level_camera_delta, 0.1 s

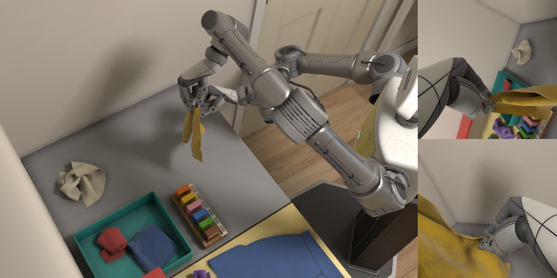R 37 1323 907, -66 54 -52, -68 -15 71, 0, tips 17 42 135, 19 56 136, 7 48 68, -11 46 60. L 25 1149 810, 9 84 -53, 97 5 24, 0, tips 17 -43 134, 18 -59 135, 7 -49 68, -11 -47 60. Base. Camera 1504, 5 85 52, 100 -6 0

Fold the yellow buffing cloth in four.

R503493512509493495501t503521492i503481492m500500500r500500500 L503504496506502500500t502484494i502514495m500501500r500500500 B500500500
